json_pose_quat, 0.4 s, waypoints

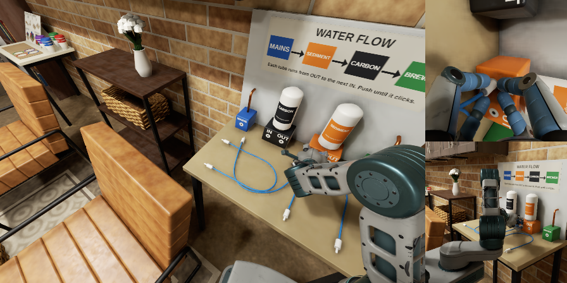R 648 48 59, 87 -13 -47, 22 -75 62, 22, tips 0 -25 156, 15 0 157, 0 15 157, -27 0 156. Base. Camera 12 201 654, 62 32 -72, 46 -89 0
{"arm": {"position": [0.648, 0.048, 0.059], "rotation": [0.230, 0.816, 0.266, 0.458], "gripper": 0.022, "thumb": [0.000, -0.025, 0.156], "index": [0.015, 0.000, 0.157], "middle": [0.000, 0.015, 0.157], "ring": [-0.027, 0.000, 0.156]}, "base": [0.000, 0.000, 0.000]}

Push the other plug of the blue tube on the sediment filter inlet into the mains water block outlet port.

{"arm": {"position": [0.607, 0.056, 0.096], "rotation": [0.216, 0.827, 0.278, 0.440], "gripper": 0.042, "thumb": [0.000, -0.030, 0.158], "index": [0.030, 0.000, 0.157], "middle": [0.000, 0.030, 0.157], "ring": [-0.030, 0.000, 0.158]}}
